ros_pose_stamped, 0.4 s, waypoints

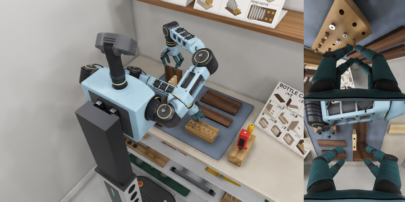R 460 4 394, 0 0 -100, -2 100 0, 50, tips 18 -33 131, 19 33 131, -19 34 131, -19 -33 131. L 443 -196 95, 34 -36 -87, 72 69 0, 3, tips 18 9 131, 19 -10 131, -19 -6 130, -19 6 130. Base. Camera -506 -671 1291, 53 47 -71, 60 -80 -8
right_pose: {position: {x: 0.4598, y: 0.0039, z: 0.3936}, orientation: {x: 0.010, y: -1.000, z: 0.000, w: 0.001}}
right_gripper: {position: 0.0505}
right_thumb: {thumb_x: 0.0181, thumb_y: -0.0334, thumb_z: 0.1313}
right_index: {index_x: 0.0186, index_y: 0.0333, index_z: 0.1311}
right_middle: {middle_x: -0.0186, middle_y: 0.0336, middle_z: 0.1312}
right_ring: {ring_x: -0.0186, ring_y: -0.0334, ring_z: 0.1307}
left_pose: {position: {x: 0.4428, y: -0.1960, z: 0.0949}, orientation: {x: 0.378, y: 0.890, z: -0.101, w: 0.236}}
left_gripper: {position: 0.0033}
left_thumb: {thumb_x: 0.0184, thumb_y: 0.0091, thumb_z: 0.1314}
left_index: {index_x: 0.0186, index_y: -0.0104, index_z: 0.1312}
left_middle: {middle_x: -0.0186, middle_y: -0.0063, middle_z: 0.1305}
left_ring: {ring_x: -0.0186, ring_y: 0.0061, ring_z: 0.1303}
base: {forward: 0.0000, left: 0.0000, turn_left: 0.000}

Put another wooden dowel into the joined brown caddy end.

right_pose: {position: {x: 0.4597, y: 0.0040, z: 0.3936}, orientation: {x: 0.010, y: -1.000, z: 0.001, w: 0.002}}
right_gripper: {position: 0.0506}
right_thumb: {thumb_x: 0.0181, thumb_y: -0.0332, thumb_z: 0.1312}
right_index: {index_x: 0.0186, index_y: 0.0330, index_z: 0.1311}
right_middle: {middle_x: -0.0186, middle_y: 0.0341, middle_z: 0.1311}
right_ring: {ring_x: -0.0186, ring_y: -0.0335, ring_z: 0.1306}
left_pose: {position: {x: 0.3779, y: -0.1468, z: 0.1150}, orientation: {x: 0.478, y: 0.854, z: -0.115, w: 0.170}}
left_gripper: {position: 0.0000}
left_thumb: {thumb_x: 0.0184, thumb_y: 0.0022, thumb_z: 0.1280}
left_index: {index_x: 0.0186, index_y: -0.0005, index_z: 0.1271}
left_middle: {middle_x: -0.0186, middle_y: 0.0016, middle_z: 0.1264}
left_ring: {ring_x: -0.0186, ring_y: -0.0018, ring_z: 0.1263}
